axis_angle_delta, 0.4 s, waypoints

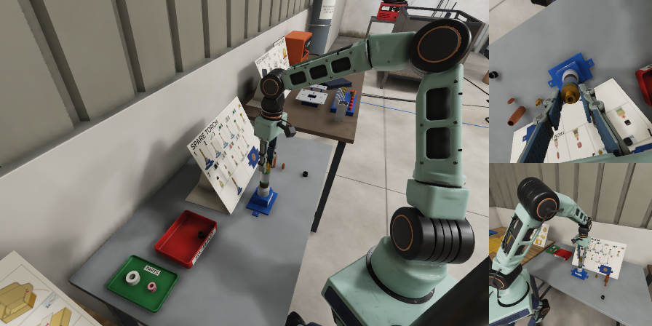R 491 84 187, 0 0 -100, -41 91 0, 32. Base. Camera -54 491 721, 68 -40 -62, -49 -87 3

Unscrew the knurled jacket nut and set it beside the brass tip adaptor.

position: 0.0 -0.1 0.0; rotation: 0.00 -0.01 -1.00 3.2; gripper: 4.5
base: 0.0 0.0 0.0
